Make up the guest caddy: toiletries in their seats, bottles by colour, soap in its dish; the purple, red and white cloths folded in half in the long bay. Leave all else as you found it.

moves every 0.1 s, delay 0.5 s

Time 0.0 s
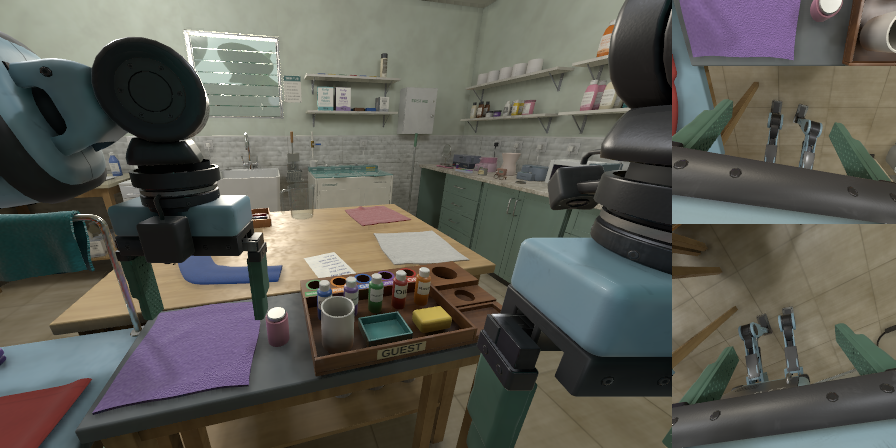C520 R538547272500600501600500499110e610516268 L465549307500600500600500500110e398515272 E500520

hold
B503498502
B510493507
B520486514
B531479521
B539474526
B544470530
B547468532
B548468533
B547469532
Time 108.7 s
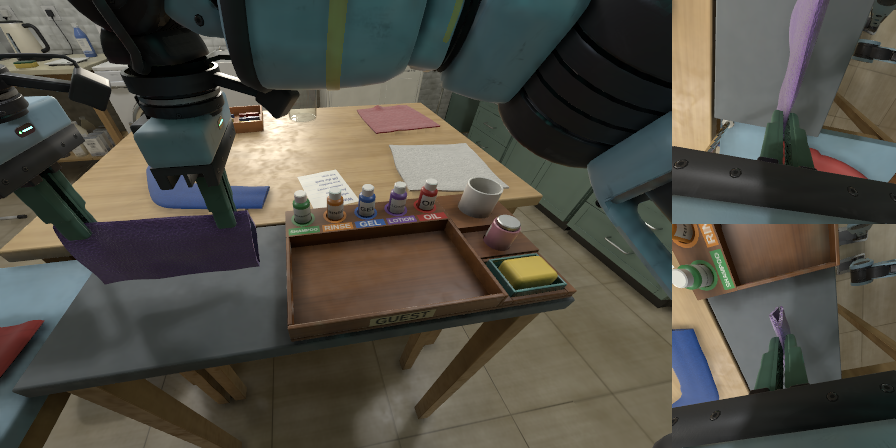C542 R468552307500600500516500401005e543509293 L428552301500600500516499401004e376523250 E491542

B494474501
R499500500500499499500 B495478501
B496482501
B498487501
B499493500
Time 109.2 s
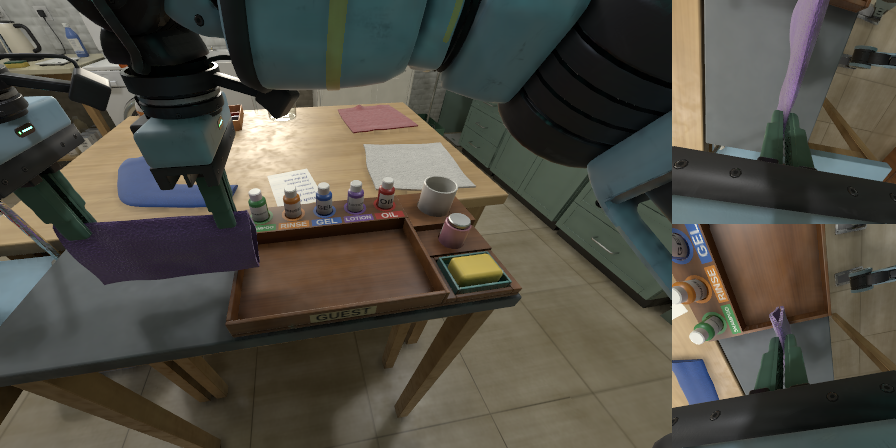C542 R468552307500600500516500401005e543509293 L427551301500600500516499401004e376523250 E491542

hold
hold
hold
hold
hold
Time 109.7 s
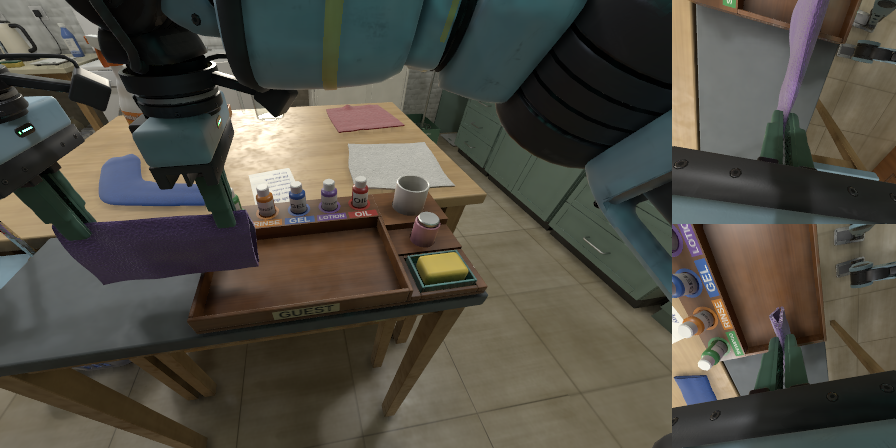C542 R468552307500600500516500401005e542509293 L427551301500600500516500401004e376523250 E491542

R504500502 L504500502
R508500504 L508500504e505492503
R514499508 L514499507e509488506
R518499510 L518498510e513490511
R522499512 L521499512e516493515
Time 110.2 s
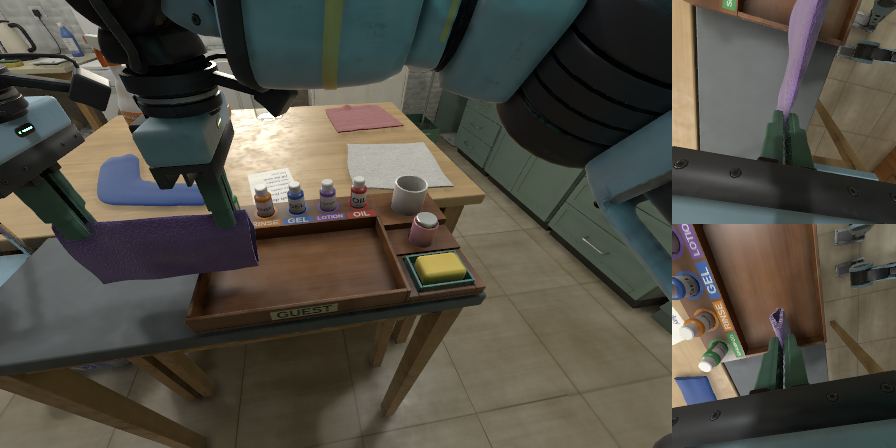C542 R468552307500600500516500401005e543509293 L428552301500600500516499401004e376523250 E491542

R523499513 L523499513
R524498513500501500500 L524499513
R524499512 L524499512
R524499513 L524499512501500500500
R524499513 L524499513
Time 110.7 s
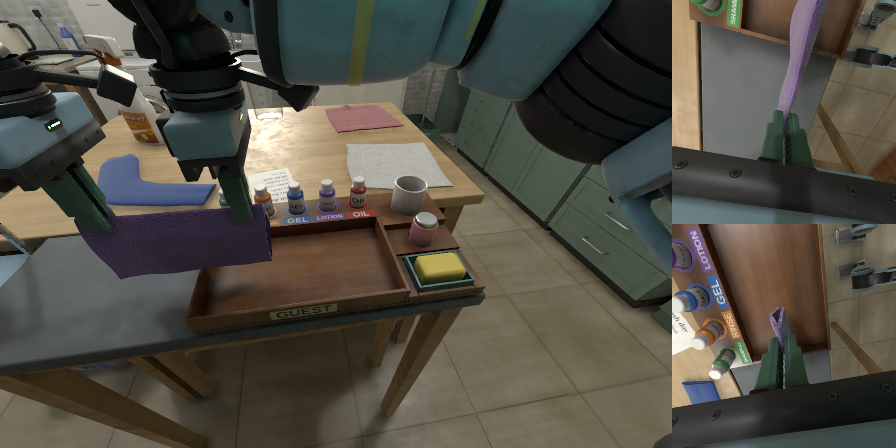C542 R474552310500600500516500401005e548509294 L433551304500600499516499401004e380520254 E491542

R524499513 L523499513
R523499513 L523499513e522493513
R522499515501500500500 L522499515501501501500
R522500517502501500500 L521500517502501501500
R520503519503500501500 L520503519504500501500
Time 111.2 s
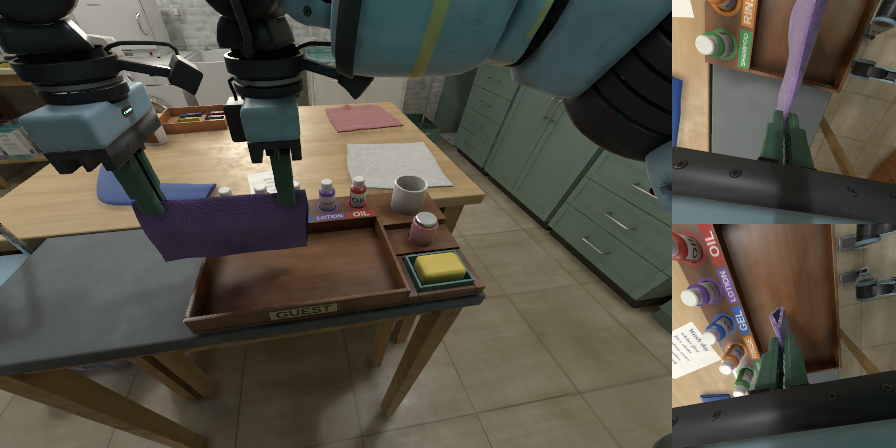C542 R487551317500600500515500401005e559509296 L446550311500600500516500401004e390517262 E491542

R517506520504500501500 L517506520505500500500
R513510518505500501500 L513511517505500500500
R508514514505500500500 L508515513505500501500
R505514508504500500500 L504513508504500501500
R501511503503500501500 L501510504
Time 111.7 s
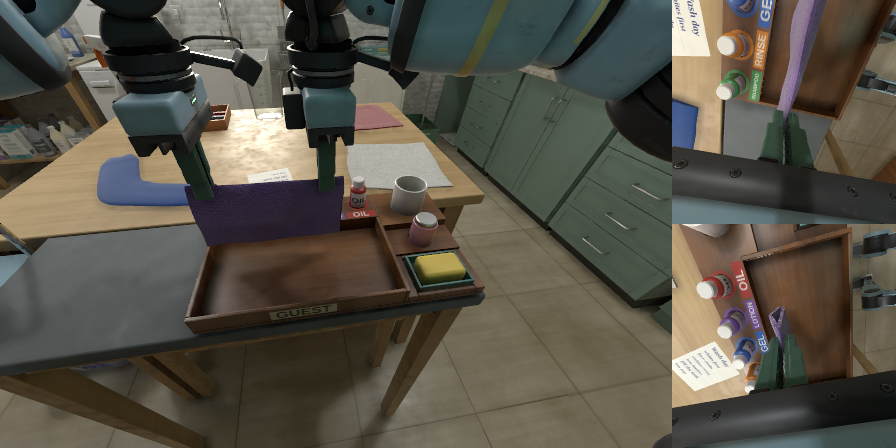C542 R499551325500600501515501401005e569511297 L458550319499600501515501401004e402515270 E491542

R500505500 L500505501501500500500
L500502500
L500500500501500500500
hold
hold
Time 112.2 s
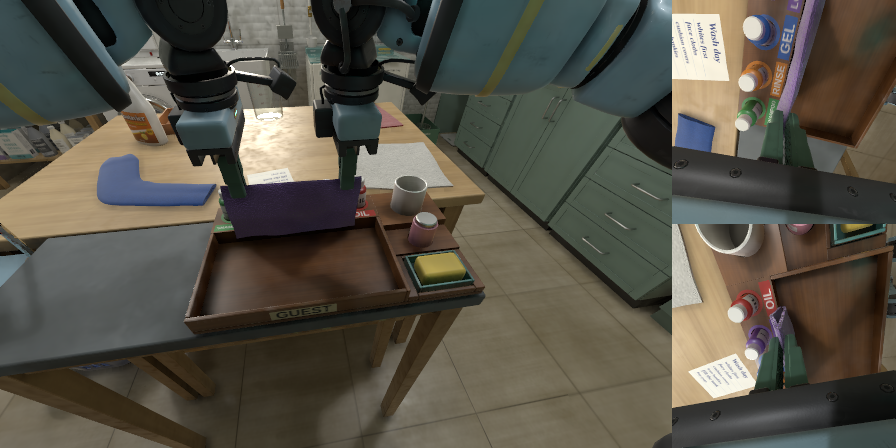C542 R506557333499600509515509402005e576514298 L465556327498600509515509401004e408518274 E491542

hold
R500501499501500500500e502496498 L500501498501500500500
R501503497502500500500 L500504496502500500500
R501506495503500500500 L500506494503500501500
R501509493504500500500 L501508492504500501500
